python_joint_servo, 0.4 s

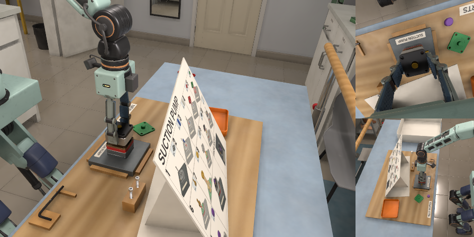R joints -1 20 -3 109 2 52 -2, 478 -5 110, 0 1 -100, 1 100 1, 57. Torso joints 279. Base. Camera 778 -587 569, -20 82 -54, 96 27 6
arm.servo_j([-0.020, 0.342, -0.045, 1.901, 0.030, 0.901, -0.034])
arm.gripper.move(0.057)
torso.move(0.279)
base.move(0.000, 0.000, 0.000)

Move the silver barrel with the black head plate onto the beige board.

arm.servo_j([-0.022, 0.283, -0.046, 1.845, 0.025, 1.015, -0.030])
arm.gripper.move(0.045)
